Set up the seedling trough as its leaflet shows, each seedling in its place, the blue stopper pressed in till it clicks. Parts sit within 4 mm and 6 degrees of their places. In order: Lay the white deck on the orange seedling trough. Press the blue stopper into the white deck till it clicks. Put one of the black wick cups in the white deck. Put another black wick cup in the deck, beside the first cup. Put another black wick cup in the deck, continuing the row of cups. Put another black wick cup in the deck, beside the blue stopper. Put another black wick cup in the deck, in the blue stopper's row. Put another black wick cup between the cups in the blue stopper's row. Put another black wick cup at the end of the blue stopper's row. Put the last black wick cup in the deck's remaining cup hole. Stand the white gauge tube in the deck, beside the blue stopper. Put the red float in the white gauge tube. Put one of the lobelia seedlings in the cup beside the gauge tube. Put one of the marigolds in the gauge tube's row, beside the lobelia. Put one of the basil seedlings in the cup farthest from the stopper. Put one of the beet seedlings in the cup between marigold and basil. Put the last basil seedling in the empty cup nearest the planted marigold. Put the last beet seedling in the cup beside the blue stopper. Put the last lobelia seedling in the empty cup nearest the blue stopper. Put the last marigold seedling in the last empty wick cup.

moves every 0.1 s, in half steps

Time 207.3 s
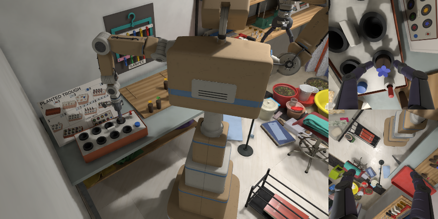C542 R636647538500600500405500531126t500426646i500574647e665579491 L416754526500600500470500595046t500531646i500469647e417628526

L502458498500502500500
L502438498t500502500i500498500
L509420505500504500500
L522414514500508500500
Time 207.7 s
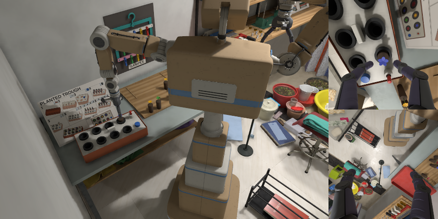C542 R636647538500600500405500531126t500426646i500574647e665579491 L417743527500600500472500596048t500533646i500468647e419616520

L544440531500516500500
L564480547500526500500
L575508556498532498500
L577516560498532500500
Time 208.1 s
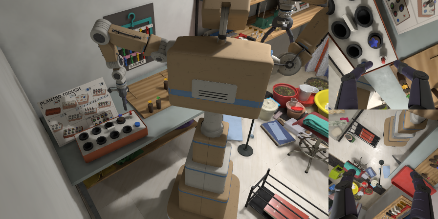C542 R636647538500600500405500531126t500426646i500574647e665579491 L429736536500600500488500599049t500533646i500467647e420612522

L579516559500532500500
L579516557502532500500
L579516557502532500500
L579516557500532500500
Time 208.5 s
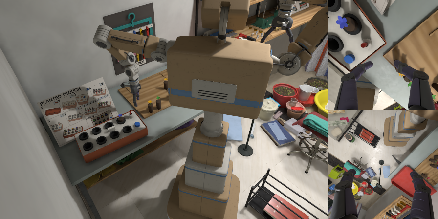C542 R636647538500600500405500531126t500426646i500574647e665579491 L445740549500600500512500599049t500533646i500467647e419624532

L575516556500530500500
L566516551500526500500
L553516538500520500500
L537514526500516502500
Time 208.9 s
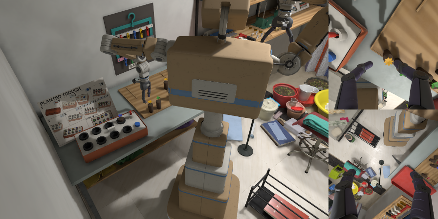C542 R636647538500600500405500531126t500426646i500574647e665579491 L459744560500600500531500595049t500533646i500467647e421639541

L521510512
L508508503
L502504498
hold
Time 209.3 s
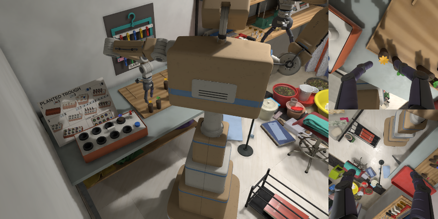C542 R636647538500600500405500531126t500426646i500574647e665579491 L461747562499600500535500594049t500533646i500467647e423643544

hold
L502518498
L502538500502500498500
L502546500
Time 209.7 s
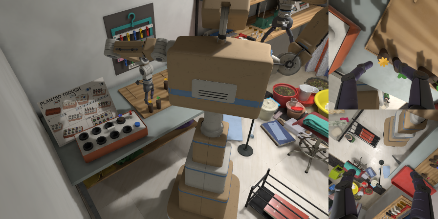C542 R636647538500600500405500531126t500426646i500574647e665579491 L462751562500600500534500594049t500533646i500467647e423646545

L500542498t500495500i500505500
L502534496
L502520498t500495500i500505500
L502508498t500495500i500505500
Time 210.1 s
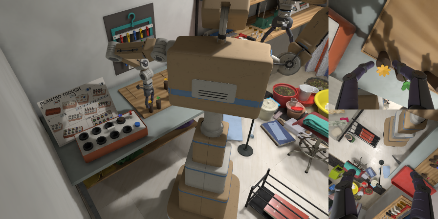C542 R636647538500600500405500531126t500426646i500574647e665579491 L462759562500600500535500594041t500529646i500471647e425651546

Lt500495500i500505500
Lt500495500i500505500
Lt500499500i500501500
Lt500495498i500508497
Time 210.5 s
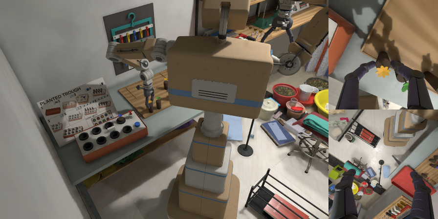C542 R636647538500600500405500531126t500426646i500574647e665579491 L462759562501600500535499594034t500525646i500474647e425651546

L500490498t500490497i500516495
L500476498t500486495i500521493
L500452498i500519494
L495432494t500486496i500519494
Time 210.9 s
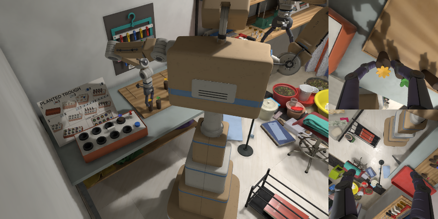C542 R636647538500600500405500531126t500426646i500574647e665579491 L461755562500600501535499594031t500524646i500476646e424648545

L477420489498502500500
L454420483
L433432473500504500500
L420448467500504500500e487414439
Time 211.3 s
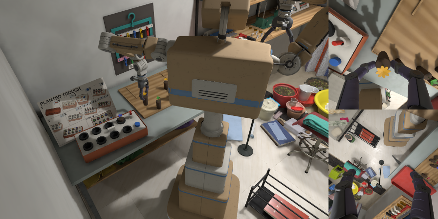C542 R636647538500600500405500531126t500426646i500574647e665579491 L452739559500600500536500593031t500523646i500476646e420631537

L415462461500504500500e493422436
L412470456500504500500
L410476448500506500500
L413480443500506500500
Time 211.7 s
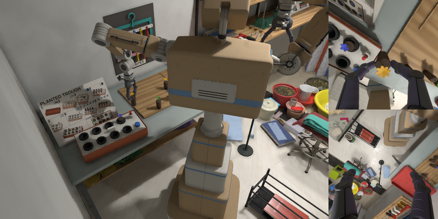C542 R636647538500600500405500531126t500426646i500574647e665579491 L434733550500600500539500592031t500523646i500476646e419615524

L417480439500504500500
L420480435500504500500
L424482430500504500500e510472461
L429484427500504500500e508482463
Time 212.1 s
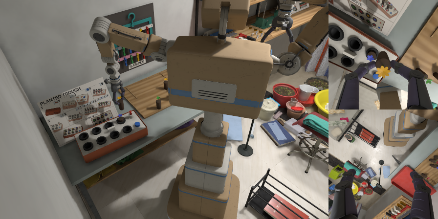C542 R636647538500600500405500531126t500426646i500574647e665579491 L416730537500600500542500591031t500523646i500476646e422607516

L431490423500506502500
L437498421
L445514426500504502500
L457528436500504500500
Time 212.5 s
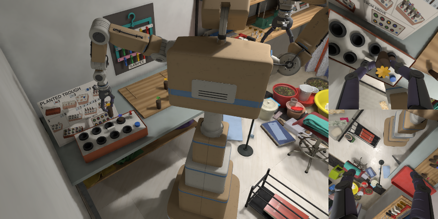C542 R636647538500600500405500531126t500426646i500574647e665579491 L404729523500600500545500589031t500523646i500476646e422607511

L473534461
L490532479
L497524490
L502512496
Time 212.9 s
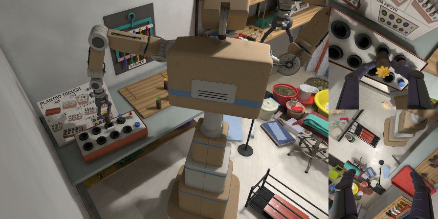C542 R636647538500600500405500531126t500426646i500574647e665579491 L399737515500600500547500589031t500523646i500476646e419614511

hold
hold
hold
L500514498
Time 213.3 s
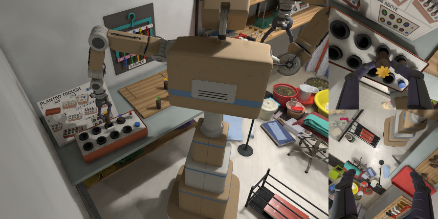C542 R636647538500600500405500531126t500426646i500574647e665579491 L399738515500600500546500589031t500523646i500476646e419614511

L498532500
L498546500e489544509
L500550498
L502542498
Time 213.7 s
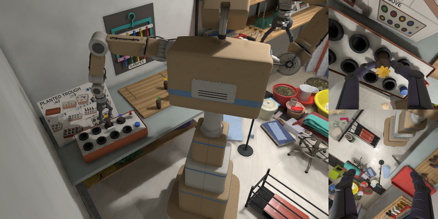C542 R636647538500600500405500531126t500426646i500574647e665579491 L399746516500600500546500589031t500523646i500476646e417623514

L496526500500502504500e496532535
L494520503e503530582
L504520498500500500500e506542586
L511518493t500488496e506536552
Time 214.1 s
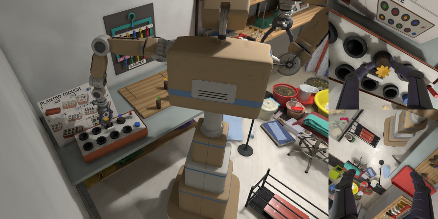C542 R636647537500600500405500531126t500426646i500574647e665579491 L398753516499600500547501588031t500523646i500476646e417631527

L506510495t500494498i500509497e505520524
L504504496500500500500t500501500i500499500
Lt500502500i500498500
Lt500504500i500496500
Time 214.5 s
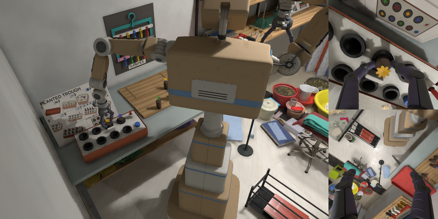C542 R636647538500600500405500531126t500426646i500574647e665579491 L399755515500600500547500588034t500525646i500474646e417634530

Lt500506500i500494500
Lt500506500i500493500
Lt500503500i500496500
L500490498i500497500
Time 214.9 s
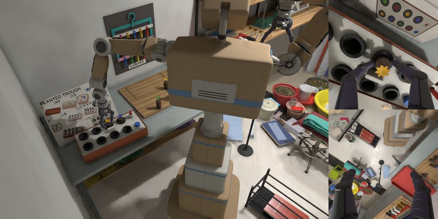C542 R636647538500600500405500531126t500426646i500574647e665579491 L399755516500600500547500588046t500531646i500469646e418634530

L500478498i500501500
L502456496i500501500e501456488
L504434500t500502500i500499500
L512420515502506502500
